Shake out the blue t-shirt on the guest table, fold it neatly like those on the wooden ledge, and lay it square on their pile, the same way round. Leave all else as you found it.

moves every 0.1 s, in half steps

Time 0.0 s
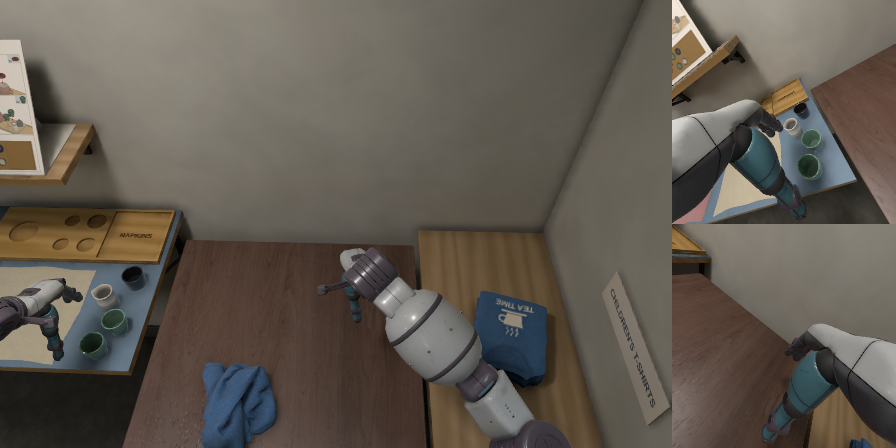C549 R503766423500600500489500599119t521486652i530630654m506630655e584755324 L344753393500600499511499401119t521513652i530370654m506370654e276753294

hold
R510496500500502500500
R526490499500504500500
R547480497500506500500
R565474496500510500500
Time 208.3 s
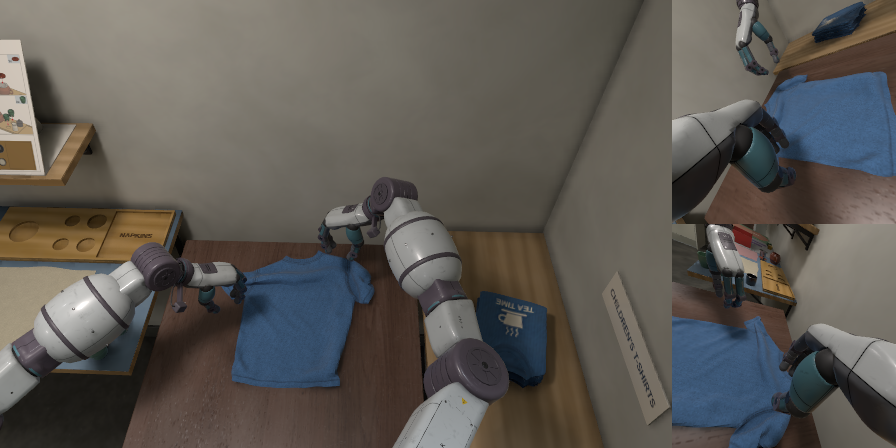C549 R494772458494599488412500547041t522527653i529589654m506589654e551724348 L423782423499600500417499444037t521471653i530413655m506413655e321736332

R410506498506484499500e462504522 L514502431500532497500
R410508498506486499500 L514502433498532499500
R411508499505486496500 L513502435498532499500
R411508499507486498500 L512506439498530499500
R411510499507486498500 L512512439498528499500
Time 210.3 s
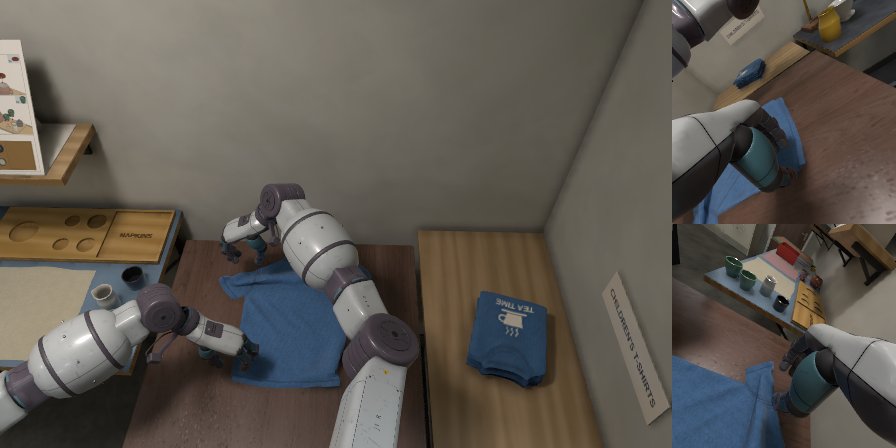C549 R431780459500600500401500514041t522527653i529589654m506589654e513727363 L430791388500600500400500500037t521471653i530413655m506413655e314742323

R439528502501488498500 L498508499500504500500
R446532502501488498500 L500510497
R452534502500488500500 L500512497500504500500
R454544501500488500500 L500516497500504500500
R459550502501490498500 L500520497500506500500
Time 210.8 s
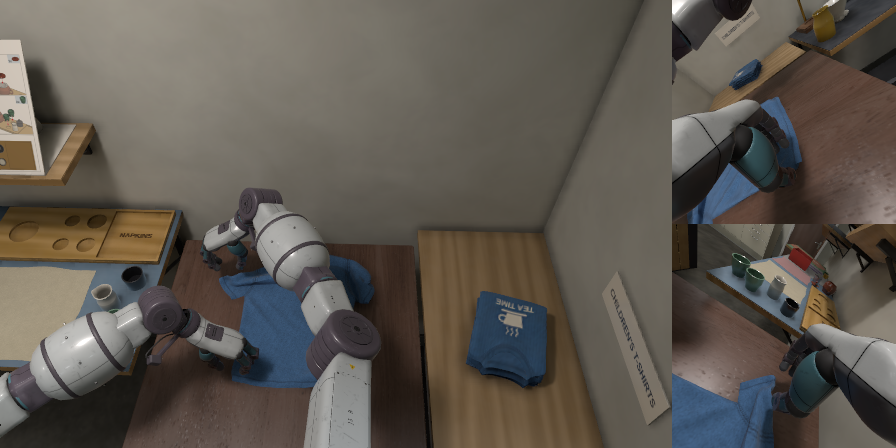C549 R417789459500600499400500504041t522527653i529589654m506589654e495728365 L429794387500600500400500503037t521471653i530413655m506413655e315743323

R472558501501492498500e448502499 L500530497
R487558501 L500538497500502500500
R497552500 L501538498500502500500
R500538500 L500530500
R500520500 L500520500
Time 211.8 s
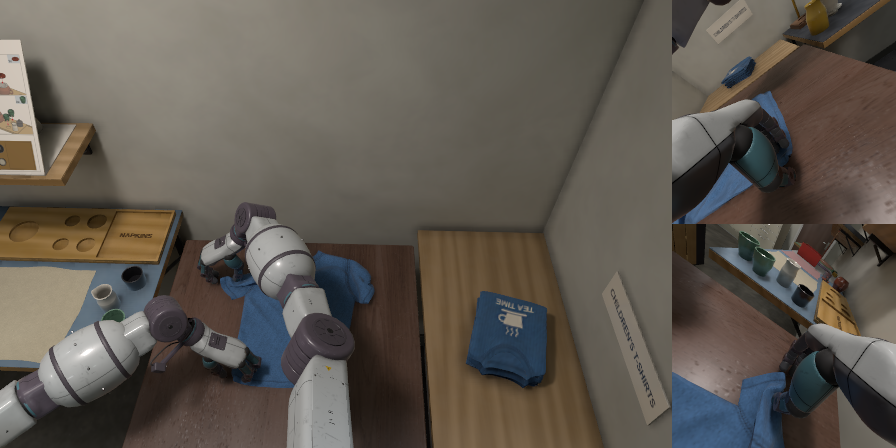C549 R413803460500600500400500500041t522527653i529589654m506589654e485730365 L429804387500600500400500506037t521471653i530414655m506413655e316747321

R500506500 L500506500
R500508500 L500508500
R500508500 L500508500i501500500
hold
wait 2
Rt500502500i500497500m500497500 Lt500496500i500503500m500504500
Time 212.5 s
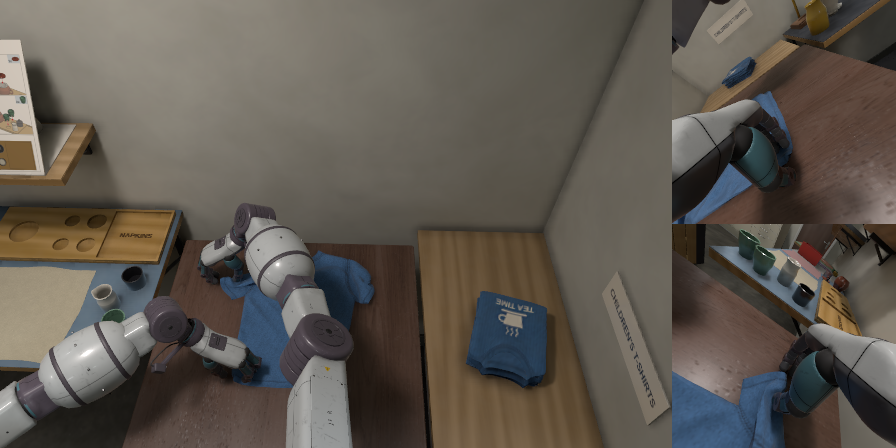C549 R413804459501600500400501500041t521527653i529589654m506589654e485730365 L430804386501600500400501505036t521471653i530414655m506414655e316747321

Rt500504500i500496500m500496500 Lt500495500i500505500m500505500
Ri500495500m500496500 Lt500495500m500505500
Ri500495500m500496500 Lt500495500i500505500m500505500
Rt500504500i500495500m500496500 Lt500496500i500505500m500505500
Ri500495500m500496500 Lt500496500i500505500m500505500
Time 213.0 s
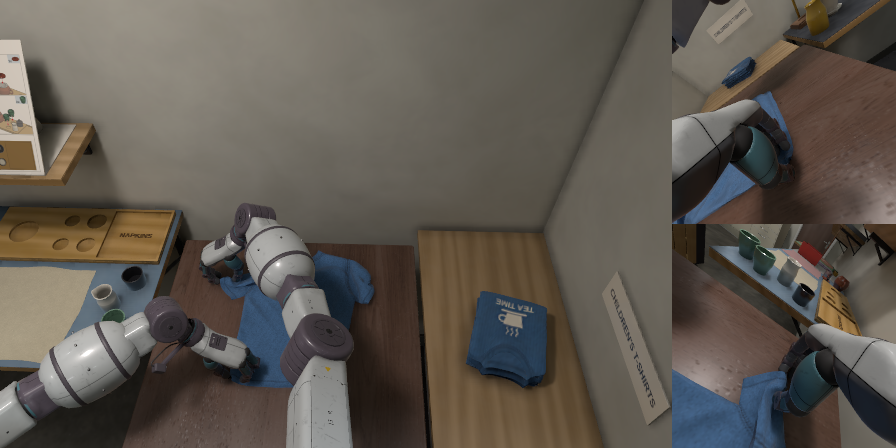C549 R413804459501600500400501500033t521530653i529582654m506583654e485730365 L430804386501600500400501506024t522465653i530420655m506421655e317747321

Rt500504500i500495500m500496500 Lt500495500i500505500m500505500
R499508502t500504500i500495500m500496500 Lt500495500i500505500m500505500
Rt500505500i500495500m500496500 Lt500495500i500505500m500505500
Rt500505500i500495500m500496500 Lt500495500i500506500m500505500
Rt500505500i500495500m500496500 Lt500495500i500506500m500505500
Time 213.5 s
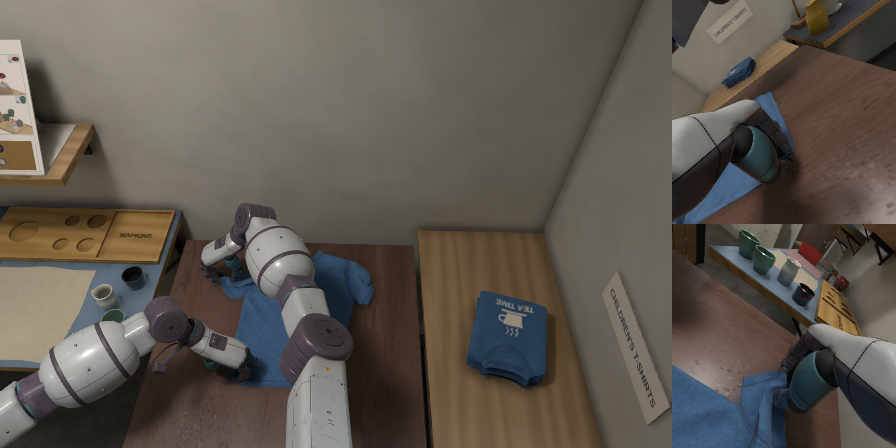C549 R413804460501600500400501500022t521533653i529574655m506577654e484730365 L430804386501600500400501506010t522458653i530427655m506428655e317747321

Rt501506500i500495500m499496500 Lt500495500i500506500m500505500
Rt501506500i500495500m499496500 Lt500495500i500506500m500505500
Rt501506500i500495500m500495500 Lt500495500i500507500m500505500
Rt500507500i500494500m500495500 Lt500494500i500507499m500506500
Rt500507500i500494500m500495500 Lt500493499i500502499m500506499
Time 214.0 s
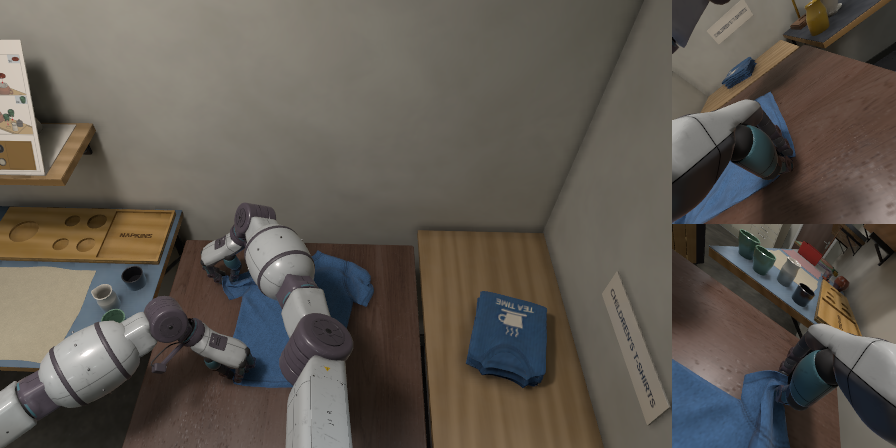C549 R413804460501600500400501500009t521539654i529567655m506570654e484730365 L430804386501600500400501506000t522454654i530434656m506435655e317747321

Rt500507499i501494499m500495500 L497508500t500490497i499509497m500504498
Rt501508499i500495499m500495500 Lt502477492i499516494m501508496
Rt501503499m500495500 Lt503465486i498524490m501511494
Ri500497499m500495500 Lt504461483i498526488m501513493
Rt502515496i500490496m501496498
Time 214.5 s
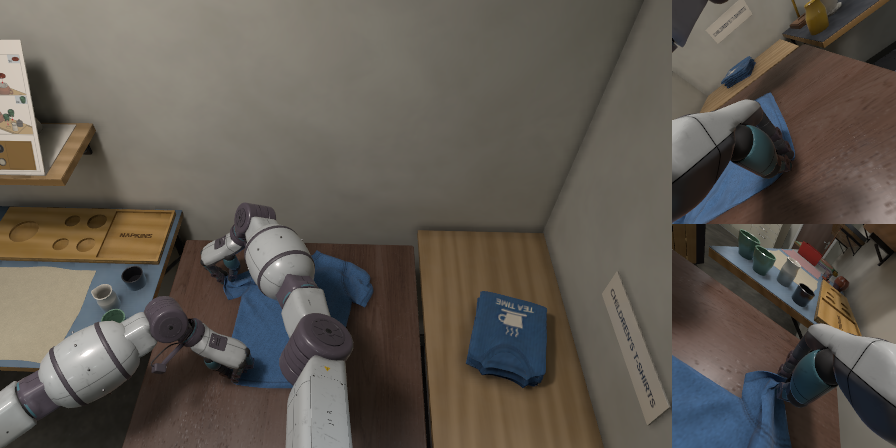C549 R413804460501600500400501500001t521542654i530563655m505563655e484730365 L429804386500600500400500506000t520453654i531439655m506438654e316747321

R500508500t503528491i499483493m501493496 Lm501510495
R500508500t505537485i498477489m501491494
hold
Rt505535485
hold
Lt506464484
R500510500 L499508502
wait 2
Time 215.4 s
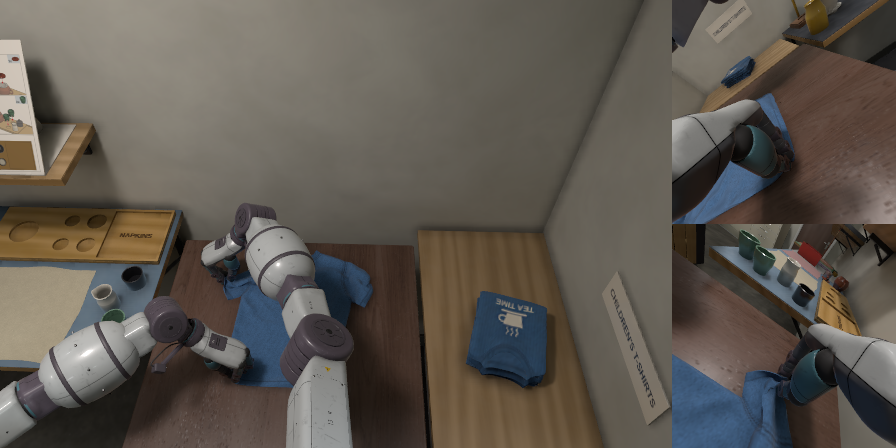C549 R413804459500600500400500500000t520545653i530563655m506561653e485730365 L429804386500600500400500506000t519452654i531439655m507438654e316747321

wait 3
R499508502
hold
hold
R498510499
hold
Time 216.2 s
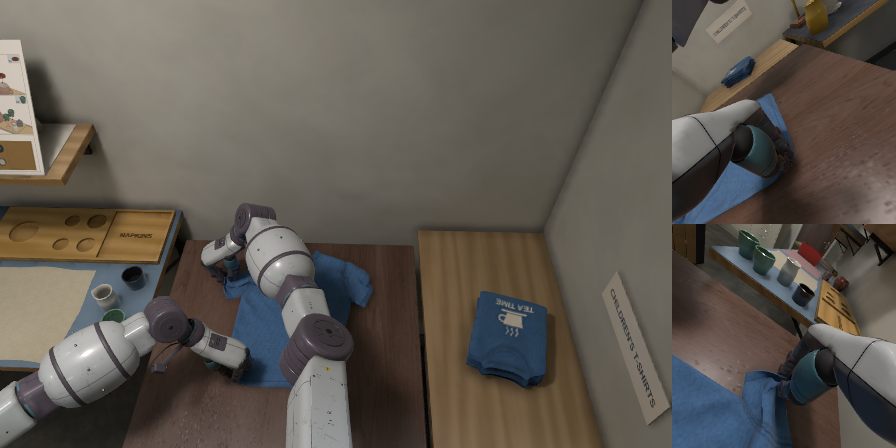C549 R413804459500600500400500500000t520545653i530563655m506561653e484730365 L429804386500600500400500506000t519452654i531439655m507437654e316747321

R500508500
hold
hold
R499510502
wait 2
R500510500
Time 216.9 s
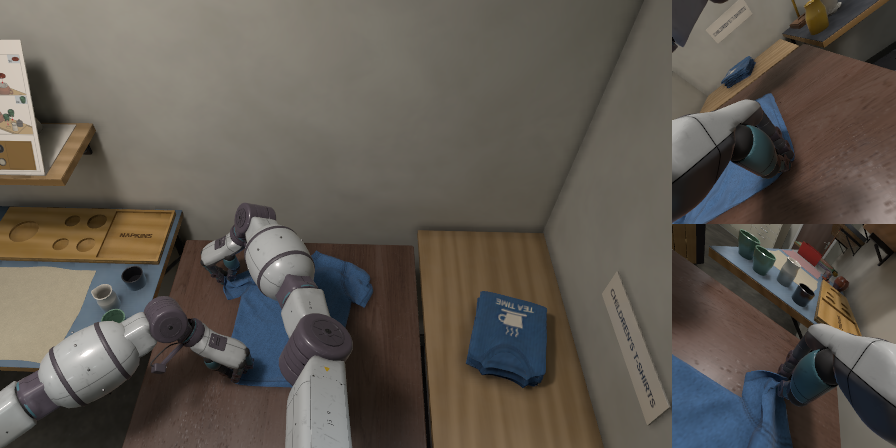C549 R413804460500600500400500500000t520545653i530563655m506561653e484730365 L429804386500600500400500506000t519452654i531438655m507437654e316747321

hold
hold
R499504502499500504500 L500504503499500502500
R499498504500500507500 L500500503
R500490507500502510500 L502494501499500504500
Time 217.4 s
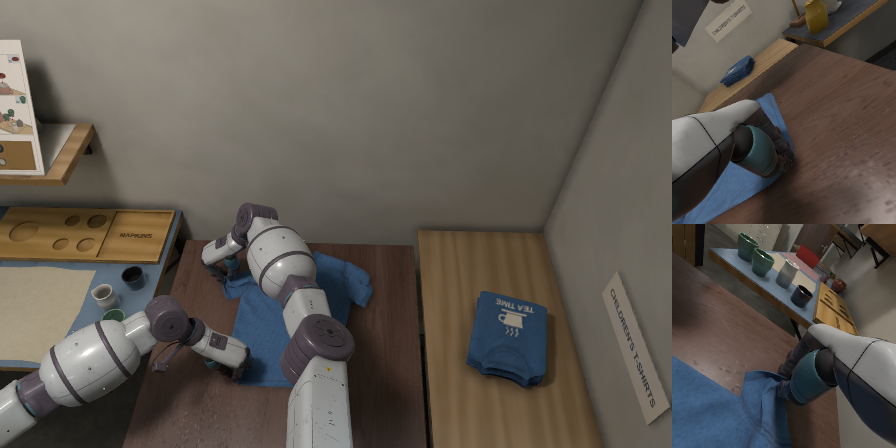C549 R413803460498600500400498500000t520545653i530563655m506561653e485731365 L429804387499600500400499506000t519452654i531438655m507437654e317747322

R500482510501506513500 L502488501499498504500
R502480511499506514500 L503486500501498506500
R502482514500508517500m501492496 L503488500501500506500
R499486514500508517500 L503490500500500507500
R503492517501508516500 L502492501498500506500
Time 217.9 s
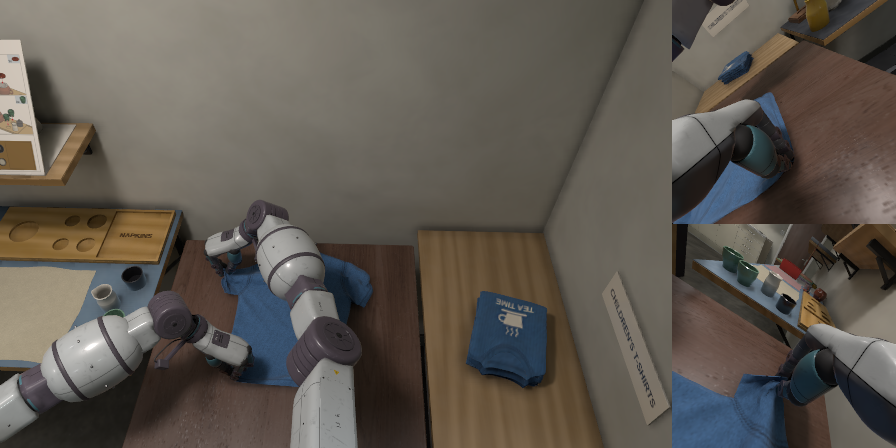C549 R413799463484599501401484507000t520545653i530563655m507561653e488732364 L430801387494600500400494505000t519452654i531438655m507437655e318745324

R500494520501508516500 L503494500498500506500
R500496520502510514500 L501496498501500506500
R499498514501508513500 L501498498501500506500
R502500511501506508500 L501498498
R500500507
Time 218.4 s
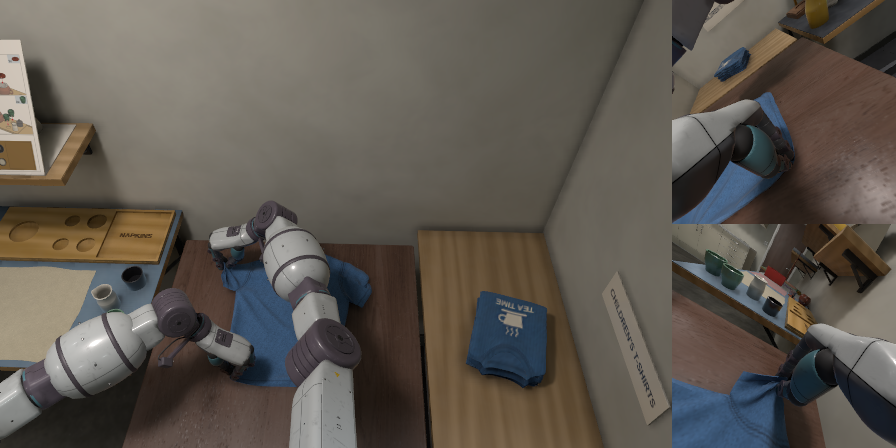C549 R413798468474597503404474513000t520545653i530563655m507561653e488733364 L430800386490599500401490505000t519452654i531438655m507437655e319743326

L500500500
hold
hold
R508492499500500503500 L503498500499500504500
R517482497501500506500 L506496499500500510500
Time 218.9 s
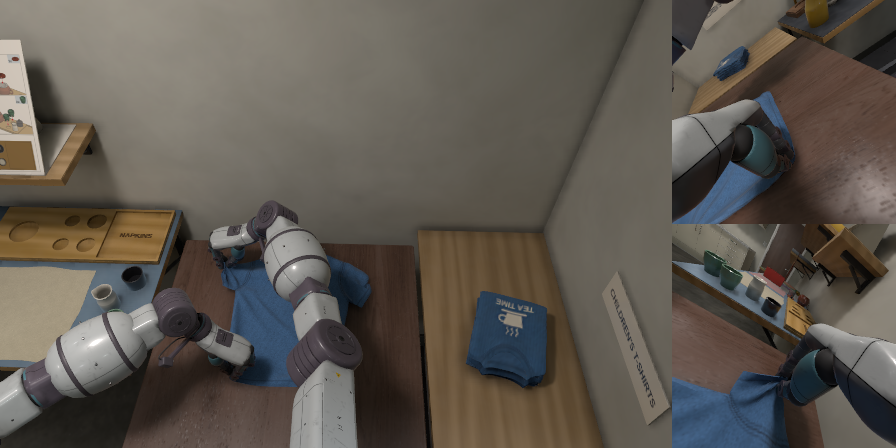C549 R413796468473596503405473513000t520545653i530563655m507561653e488734363 L430799386488599500401488505000t519452654i531438655m507437655e319743326

R527472497501500508500 L513492499502500514500
R532468497501500508500 L516490499500500517500
R537470497500500510500 L518490499500500517500
R540476497500500510500 L516490499500500520500
R541482498500500510500 L516494499501500518500
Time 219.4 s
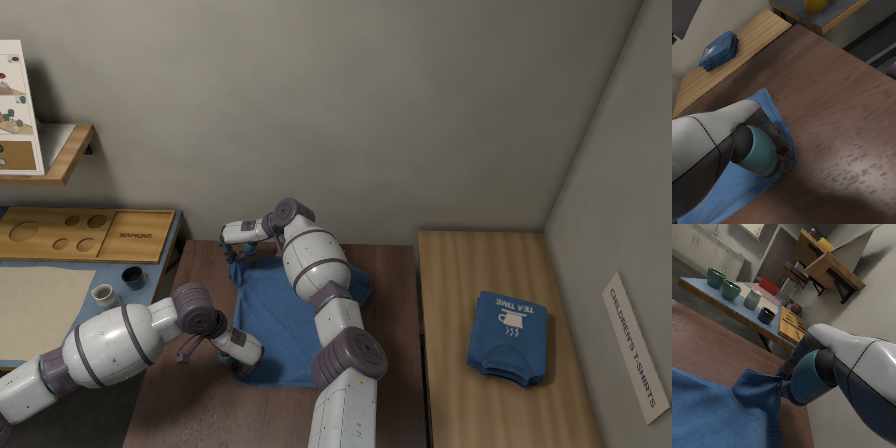C549 R422789467466594505407466513000t520545653i530563655m507561653e500737361 L433797386473596501404473505000t519452654i531438655m507437655e325739333

R546484499502500511500e543508492 L514494501503500517500
R547488497502500511500 L517496500501500516500
R550492497500500510500 L516494499501500516500
R551494495499500512500 L518496499499500514500
R552494496502500511500 L516498499501500516500
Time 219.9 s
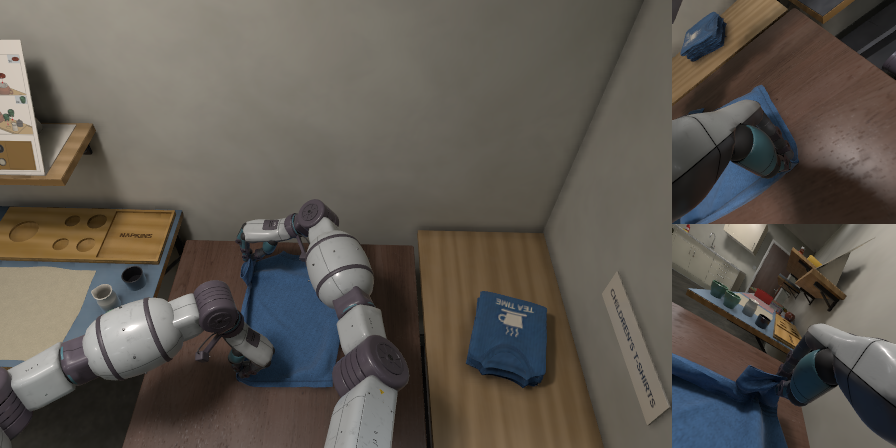C549 R434786466457590506411457512000t520545653i530563655m507561653e511740358 L436796386460592502408460504000t519451654i531439655m507437655e333735339

R552498496502500511500 L517500500500500517500
R548498498500500510500 L518500499501500516500
R548504498500500510500 L518500499499500514500m500512494
R547510497500498510500 L516504499499500514500e533484522
R547518497502498511500 L517504500501500513500
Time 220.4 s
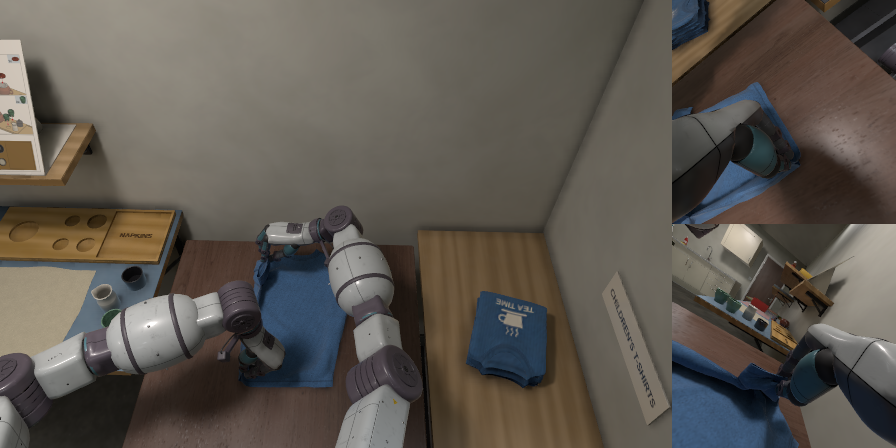C549 R446787465449586507415449511000t520545653i530563655m507561653e517743355 L440796386448585502415448504000t518451654i531438655m505437655e343732345

R547520497502500511500 L517506500502500514500
R547526497502500511500 L517508497501500513500
R545526496500500510500e507502498 L516506499501500513500
R542528496500500510500e503498500 L516508499501500513500
R542528496500500510500 L514508501501500513500
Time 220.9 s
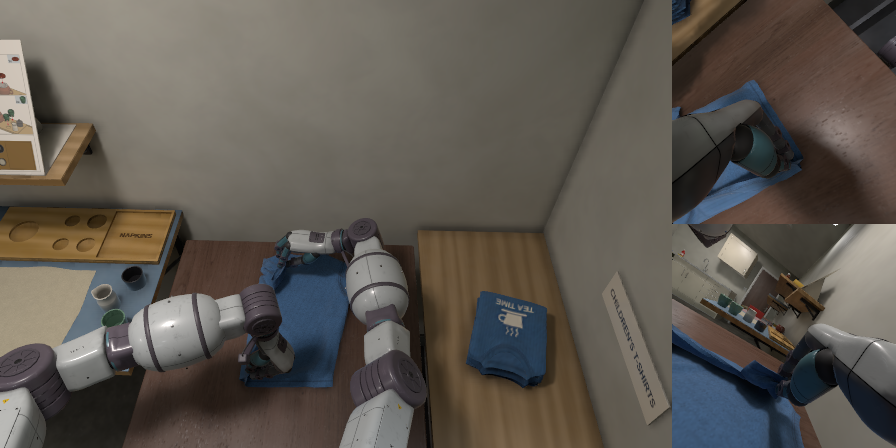C549 R458793464441580508420440511000t520545653i530563655m507561653e519745353 L444797386439579503421438504000t518451654i530438655m505437655e352730349

R540530497500500510500 L514508498500502510500
R537530497501500508500 L513510499500502510500
R528526499501500506500 L510508500501500508500
R521522498500500503500 L508506499
R510510500
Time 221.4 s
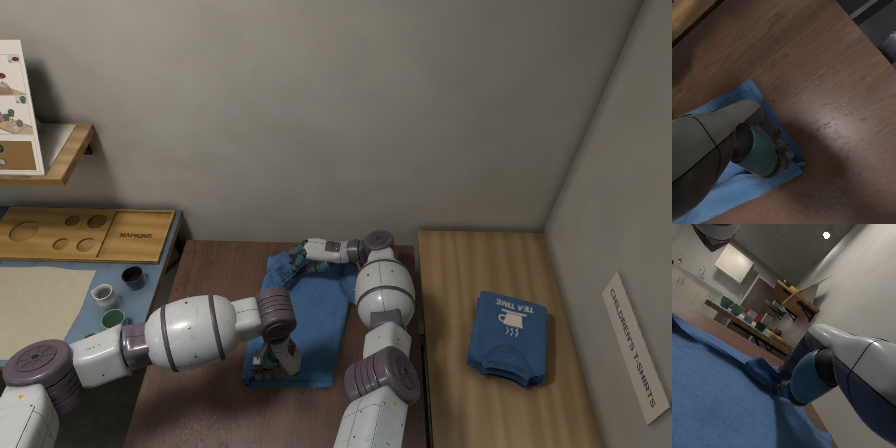C549 R465799463436576509424435510000t520545653i530563655m507561653e516744355 L446799386433575503426433504000t518451654i530438655m505437655e358730351

R504504501500500500500
hold
R500500500
L500500500499500502500
Rt504527489i498482492m500497497 L502500501t506472488i498516492m501507495
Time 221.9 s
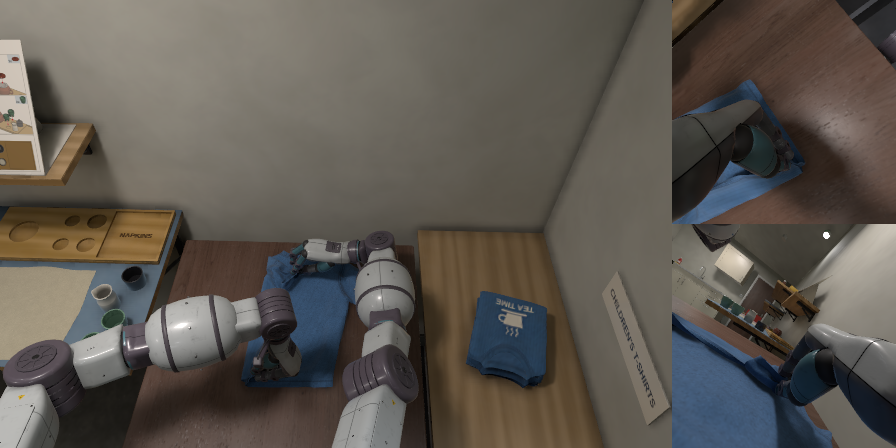C549 R465799463436576509424435511000t520545653i530563655m507561653e515743355 L446799385433574503426433504000t518451654i530438655m505437655e359730351

R503500500t502507496i499505500m499511500 Lt504494496i499495500m501493499
R503498500t502487500i501519500m499525502 L504500501t504515500i500481500m501483500
R503498500t503481500i503524499m500520501 L506498499t505520501i503478500m501478501
R503498500t501478502i502523499m500518501 L506496499t504523501i502478499m500482500
R506498499t500489501i500511500m500508500 L506496499t500511500i501490500m500491500
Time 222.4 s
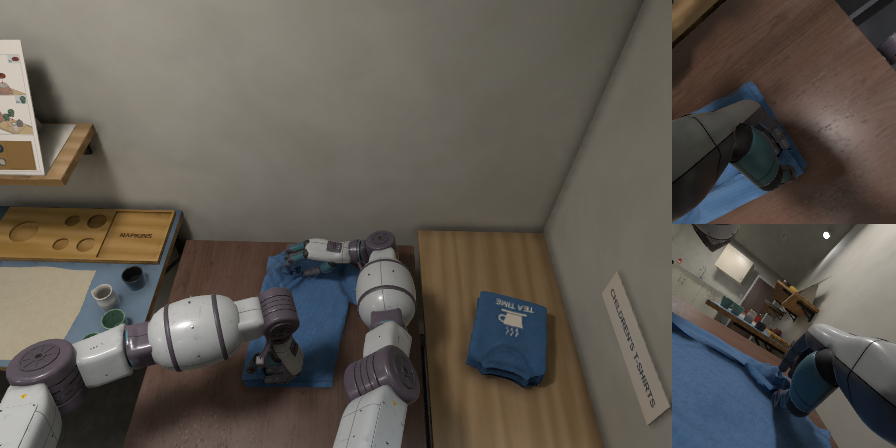C549 R466799463436576509424436511039t522528653i530589654m506586654e516743355 L447799385433574503426433504036t522471653i530414654m506414654e360730351

R504498501t500497500i500502500 L506498499t500502500m500498500
R504498501m500501500 L506498499i499501500
R503498500t500501500 L504498501
R503496500 L504496501i500501500
R503496500 L503496500
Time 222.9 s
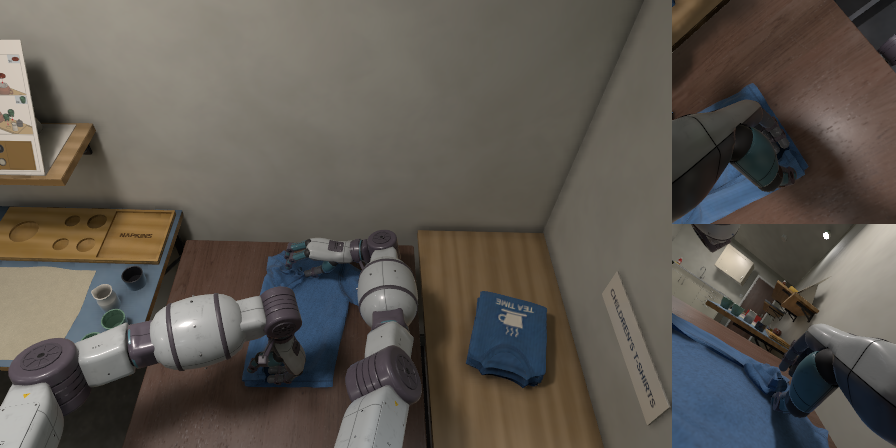C549 R467798463436576509424436511041t522527653i530588654m506589654e517743355 L449798385433574503426433504037t522470654i530413654m506413655e361730351

R504496501 L503496500
R506496499 L503496500
R503494500 L503494500
R503496500 L503496500
R503496500 L503496500
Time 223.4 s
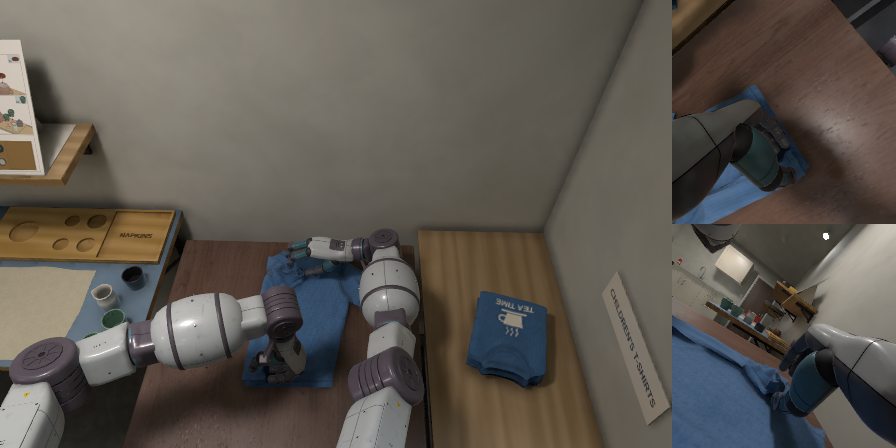C549 R468797463436576509424436511041t522528653i530588654m506589654e518743355 L449797385433574503426433504036t522470654i530414655m506413655e361729352

hold
hold
hold
R510492500500500497500 L510494500500500497500
R523484499499500494500 L520486500499500494500
R541472498499500492500 L533476499500500490500
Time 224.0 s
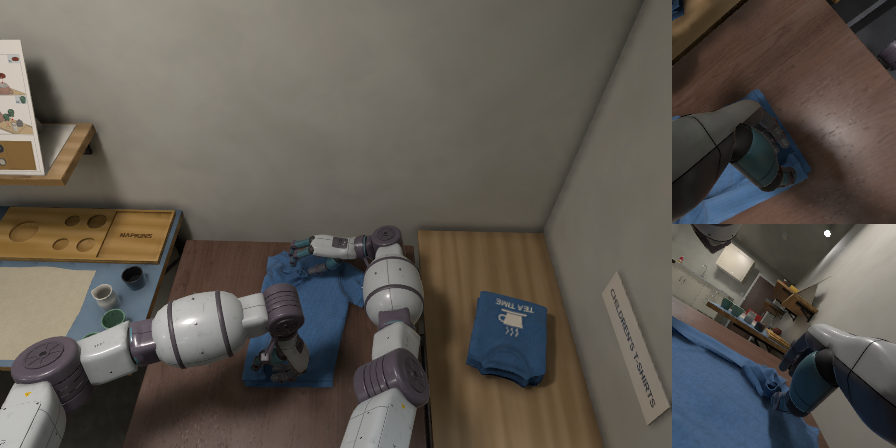C549 R471795463438578508423438511041t522528653i530588654m506589654e521743354 L452795385435576503424435504036t522470654i530414655m506413655e362729352

R551466498498500489500 L541472498501500488500
R554458498497500483500 L541470498500500483500
R552456496497502478500e564478487 L536468499499500477500
R552454496496502475500e566472484 L530470500499500472500
R551454495497504473500 L530472500499500472500
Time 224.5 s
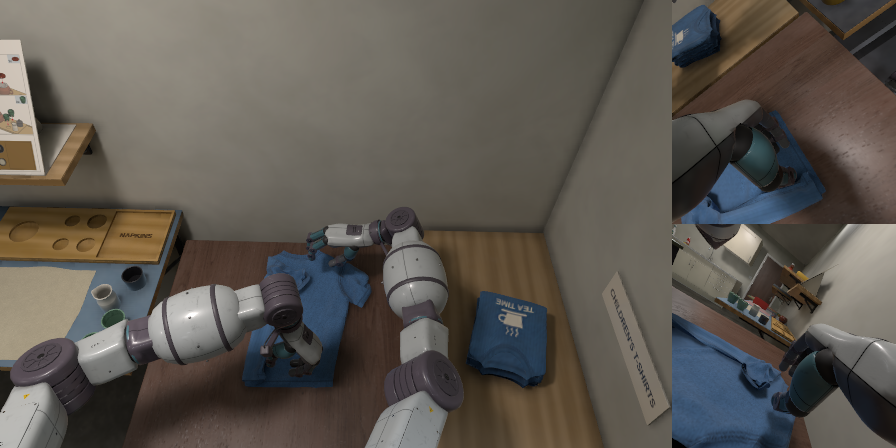C549 R486784462454588507413453513041t522528653i530588654m506589654e535739350 L463787385450587502413450505036t522470654i530414655m506413655e362730352

R551460495497504473500 L530476500499500472500
R554464495497502473500 L532478501500500473500e483514490
R556476494495502474500 L533486499499500472500e484518488
R558484493495504474500 L534492501499500472500
R557486490495504474500 L534494501500500470500
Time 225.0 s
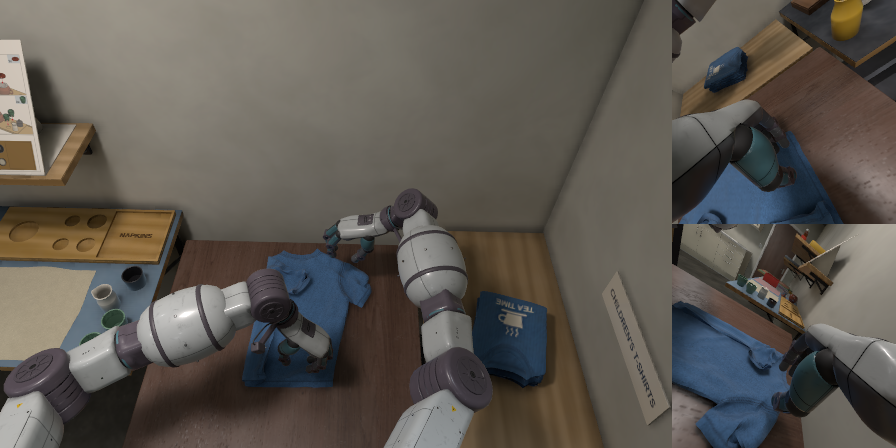C549 R501778460476597504405476518041t522528653i530588654m506589654e547732348 L472784385473596501404473505036t522470654i530414655m506413655e358735349

R560488489495502474500 L537496500500500470500
R561490488495502474500 L538496498500500470500
R559494487496502475500 L538498498499500472500
R551496488495502479500 L531500498499500474500
R539498491496502485500 L523500499499500482500
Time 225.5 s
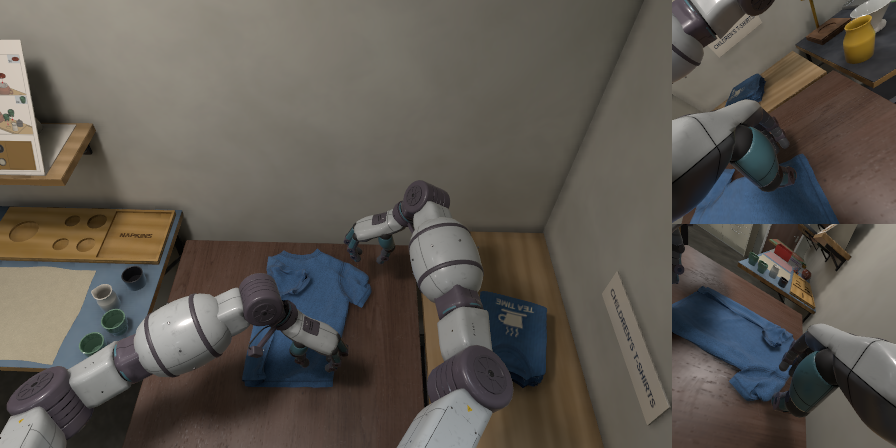C549 R516776456497600500402497520041t522528653i530588654m506589654e554726346 L483783384497600500400497505036t522470654i530414655m506413655e357744344

R520498497 L510500500500498490500
R506500499500500497500
hold
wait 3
L501500498
hold
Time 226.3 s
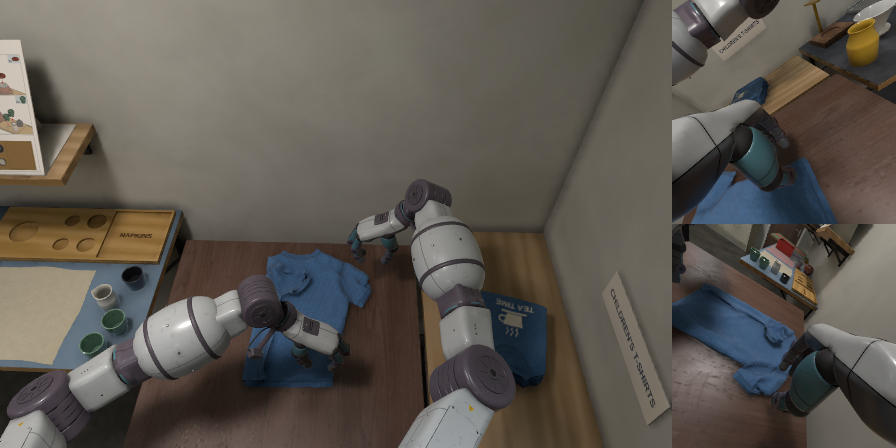C549 R518776456499600500402499520041t522528653i530588654m506589654e555725346 L484783384500600500400500505036t522470654i530414655m506413655e357746343

hold
hold
R497512500500504500500 L507506500
R493528500500508500500e506508492 L513514499
R490548500500512500500 L517526500
R492556501500514500500 L519534501
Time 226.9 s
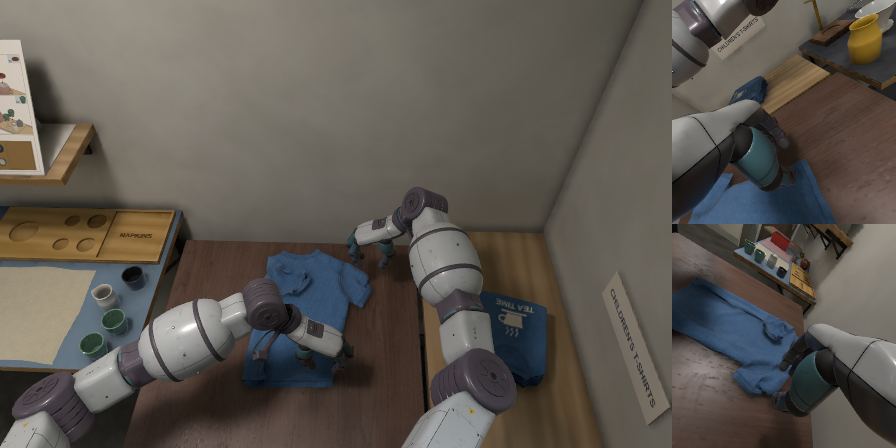C549 R516783456500600500404500526041t522528653i530588654m506589654e555726344 L486786384500600499400500505036t522470654i530414655m506413655e359747343

R490566500500516500500 L517544500
R492564501500516500500 L514548501
R494564498502512501500 L510552500
R496562499502508501500 L507552498
R498554499 L503546500e503514492
